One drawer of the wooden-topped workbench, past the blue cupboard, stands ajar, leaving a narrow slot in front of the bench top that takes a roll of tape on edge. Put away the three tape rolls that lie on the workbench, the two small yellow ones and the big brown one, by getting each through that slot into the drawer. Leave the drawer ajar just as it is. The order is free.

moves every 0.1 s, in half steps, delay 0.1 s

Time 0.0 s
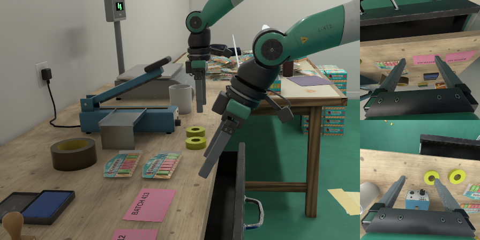C517 R513576536500600500484500401080e555472524 L510575425453588508484500401080e593495411

hold
L499498497499498502500
L498494495500494506500
L496486488499488513500
L495478479498482521500
L494470472496476526500
L493466467497472531500
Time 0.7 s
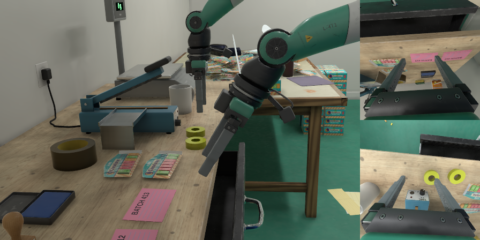C517 R513576536500600500484500401080e555472524 L509573423447585504490499401080e596495411

L491462467496468533500
L490462464497468535500
L490460464497468535500
L493460463497468535500
L495460464498468533500
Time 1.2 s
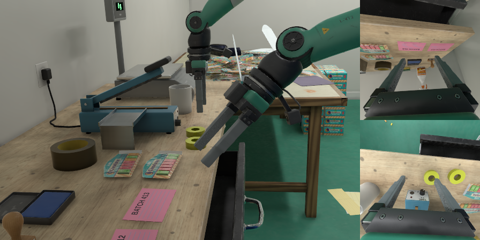C517 R513576536500600500484500401080e555472524 L507565416429569488513496401080e603494408

L494464466496470533500
L494468472498476527500
L495476481498482521500
L496484488499488513500
hold
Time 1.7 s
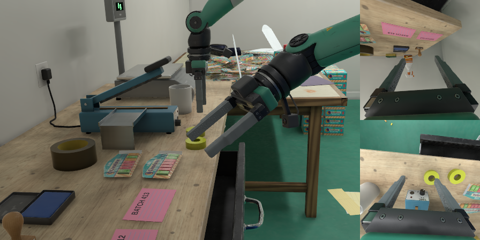C517 R513576536500600500484500401080e555472524 L506558409420553472533500406080e604494406

hold
hold
hold
B500496496
B502487485
L501500503 B503474470
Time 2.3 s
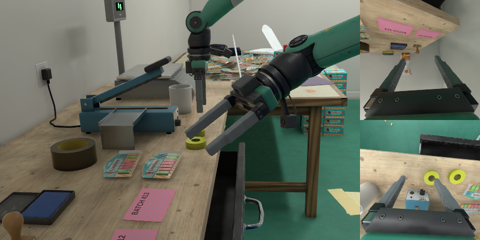C517 R514576536500600500484500401080e556472525 L506557409419550470535500406080e603494407

B504460455
B504449442
B504440432
B505434425
B505431421
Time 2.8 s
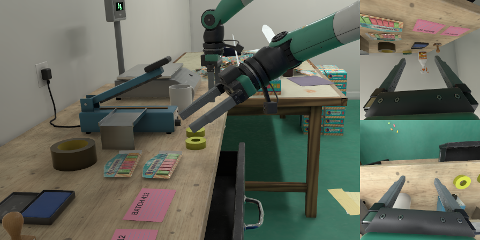C517 R529576569500600500468500405080e569472551 L501557444415550483520500402080e597494427

B504431421
B504434425
B504440432
B504449442
B503460455
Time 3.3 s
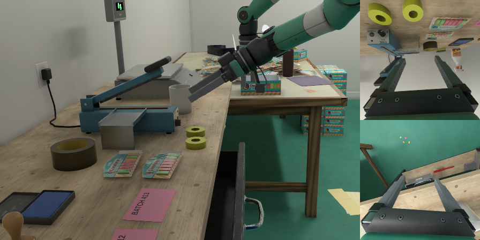C517 R565576617500600500445500417080e598472589 L506557504414550506494500400080e593494462

B503473469
B502487485
hold
hold
hold
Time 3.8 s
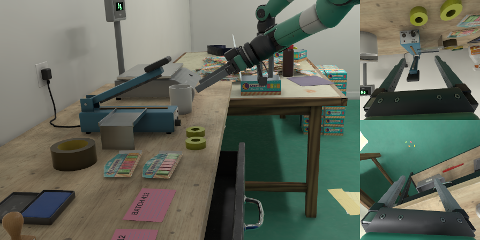C517 R581576632500600500437500423080e612472601 L511557525415550514484500401080e594494475

hold
hold
R500502500 L500502500
R500512500e500512500 L500512500e500512500
R500530500e500530500 L500530500e500530500
R500550500e500546500 L500548500e499546502
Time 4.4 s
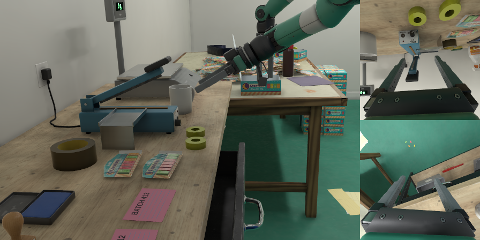C517 R581576631500600500437500422080e612472601 L511557525415550514484500401080e594494475

R500564500e501556498 L500562500e497556503
R499568502e503560499 L500566500e496558505
R497566501e503560497 L500564500e496556505
R497560501e501558498 L500558500e499556502
R497556501e500554500 L500554500e500556500
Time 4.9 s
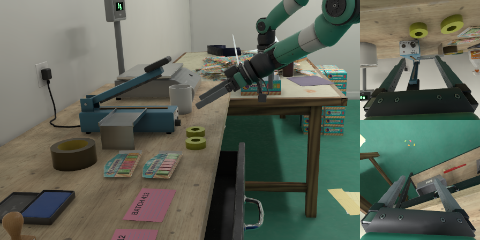C517 R581589631499600501437500422080e612484600 L511570525415550514484500401080e594506475

R499548504e499552504 L500546500e504554495
R499532502e499540502 L500532500e504540495
L500514500
hold
hold
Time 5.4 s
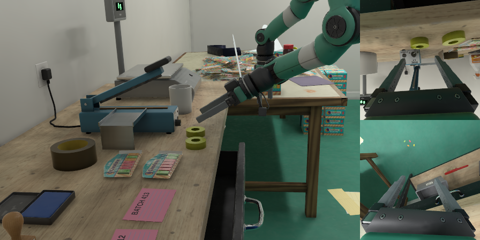C517 R581598632500600500437500422080e612494601 L511579525415550514484500401080e594516475

hold
R500502500
hold
L497510501
L491526501
L482544502
L475558503
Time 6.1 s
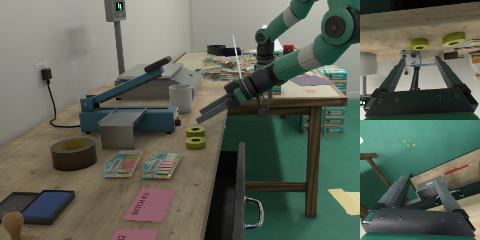C517 R581598631500600500437500422080e612493601 L511580525415550514484500401080e594516476

R500500500 L475556503
L480544503
L489526502
hold
hold
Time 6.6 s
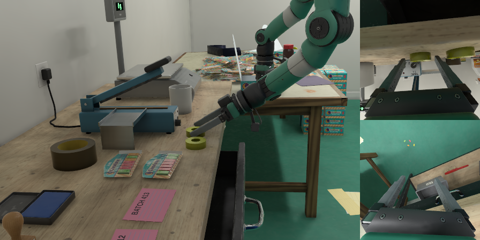C517 R581598632500600500437500422080e612493601 L506590526415550514484500401080e588517484

hold
L500500500500500500460
L500500500500500500460
L500500500500500500460
L500500500500500500460
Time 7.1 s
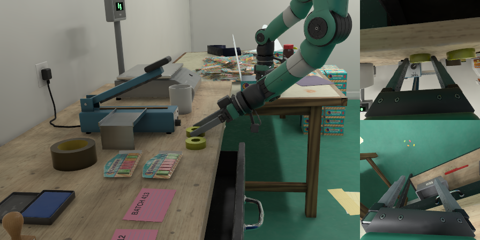C517 R581598632500600500437500422080e612493601 L506591526415550514484500401056e587517485

L500500500500500500490
L500500500500500500490
L500500500500500500490
L503492499
L505480498
L512462490499500497500
L521448480498500493500
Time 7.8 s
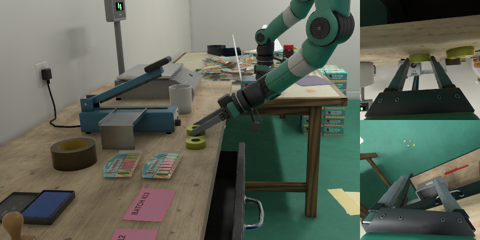C517 R581598632500600500437500422080e612493601 L506589525415550514484500401055e588517484

L533442464497500486500
L542444446496500477500
L551458429494500470500
L554474420495500464500
L558498415494502461500
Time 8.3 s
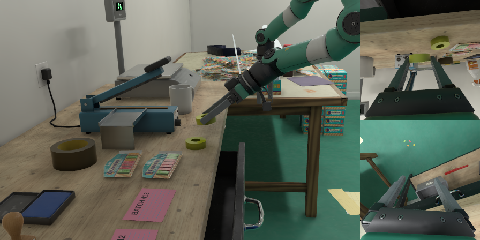C517 R581598631500600500437500422080e612493601 L515578515424563512485500401055e601514471

L558518417494502461500
L555536423493502463500
L549544433495500468500
L536540450497500475500
L524530464498500484500
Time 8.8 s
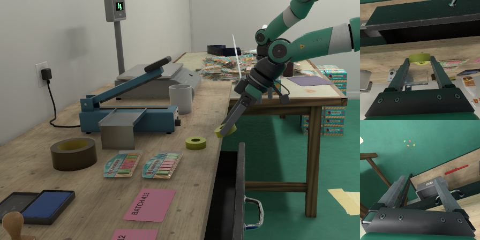C517 R581598632500600500437500422080e612493601 L526583498444582509484500401055e615511475

L512516481497502490500
hold
hold
hold
L509516499500500496500
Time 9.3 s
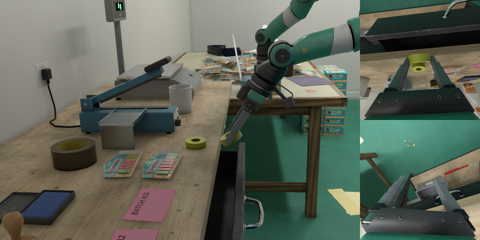C517 R581598632500600500437500422080e612493601 L529586495449585509483500401055e616511480

L516532498497498490500
L521554495498498484500
L519562496497498480500
L503562497497500480500
L487554501496500481500
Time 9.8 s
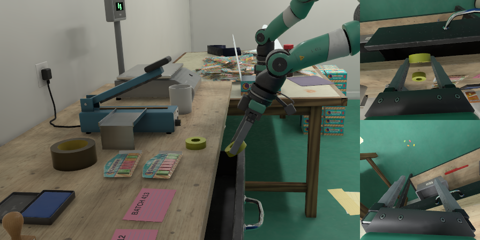C517 R581598632500600500437500422080e612493601 L532595494457590507484500401055e613512480

L471546504497500486500
L466542506497500486500
L466542506498500489500
L466542506498500489500
L473548504
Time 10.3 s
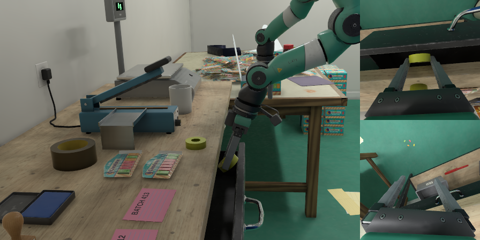C517 R581598632500600500437500422080e612493601 L526606495467594505484500401055e599516483

L480552503500500500500
L490550503
L496540500500500506500
L497522501500500504500
L500510500
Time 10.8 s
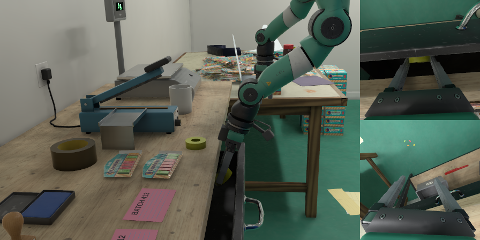C517 R581598632500600500437500422080e612493601 L522616496467594505484500401055e588517485

hold
hold
hold
L500500500500500500523
hold
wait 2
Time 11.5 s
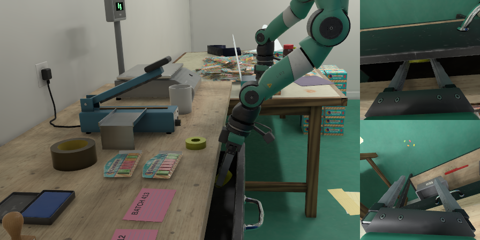C517 R581598632500600500437500422080e612493601 L522617496466594505484500401063e587517485

hold
hold
L503494499
L505486498
L511468498
L518448498499500502500
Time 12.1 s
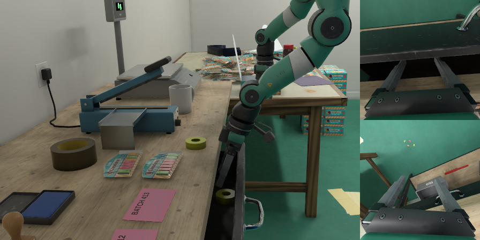C517 R581598632500600500437500422080e612493601 L523616496466594505484500401078e588517484

L522424498502500507500
L523404496501500513500
L520392497505500521500
L513390499506500528500
L503406503510500534500
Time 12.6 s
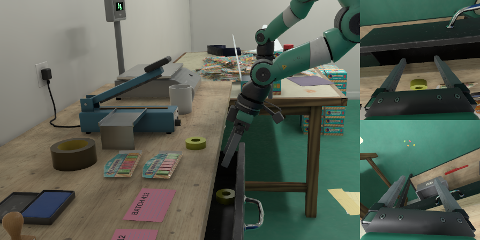C517 R581598631500600500437500422080e612493601 L527599495460591506484500401078e605515481

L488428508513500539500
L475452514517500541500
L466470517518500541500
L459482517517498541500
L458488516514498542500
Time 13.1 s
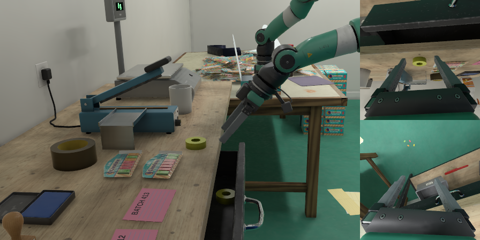C517 R581598632500600500437500422080e612493601 L524584497437576514484505401078e618510480

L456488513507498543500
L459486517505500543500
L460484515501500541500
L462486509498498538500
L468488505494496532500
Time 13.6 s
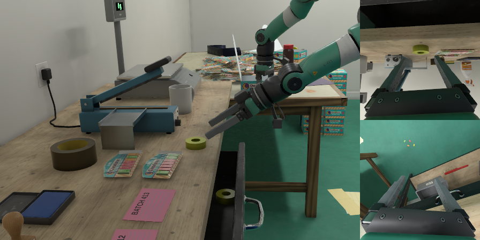C517 R581598632500600500437500422080e612493601 L515581500417552518482506402078e614512479

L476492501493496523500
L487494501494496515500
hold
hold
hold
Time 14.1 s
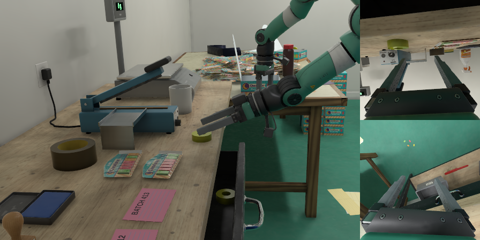C517 R581598632500600500437500422080e612493601 L510580501409538515484500401078e608513477

L504500512500504500500
L508500529500508500500
L515500551500514500500
L520502565500518500500
L521502564500516500500
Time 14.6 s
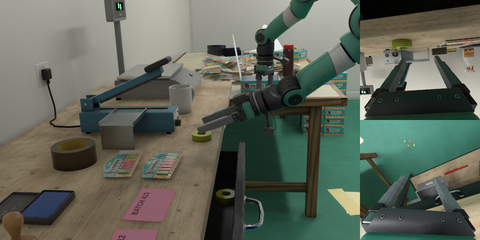C517 R581598632500600500437500422080e612493601 L512580505409537519480500402078e607514475

L519500552500514500500
L511500532
hold
L500500504
hold
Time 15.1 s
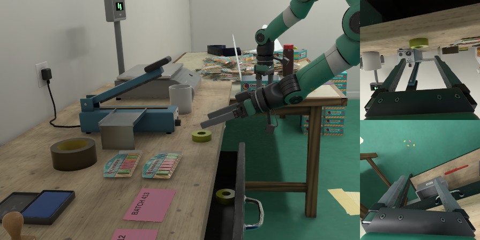C517 R581598632500600500437500422080e612493601 L515580515411537526471500404078e604514471

hold
hold
hold
L493516502
L485532505501500498500
L476550506
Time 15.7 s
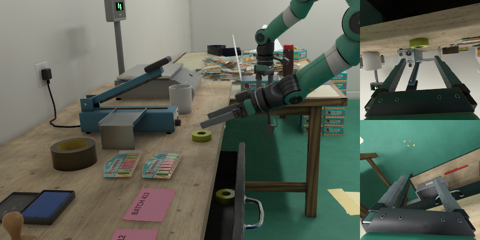C517 R581598631500600500437500422080e612493601 L515580515411537527471500404078e603514472

L474554507
L478546507
L483530506
L490516503
hold
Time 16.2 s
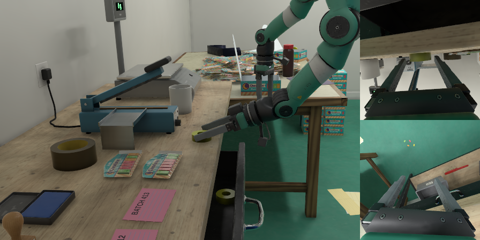C517 R581598632500600500437500422080e612493601 L510590516411537527471500404078e593516481

hold
hold
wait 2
L500500500500500500460
L500500500500500500460
L500500500500500500460
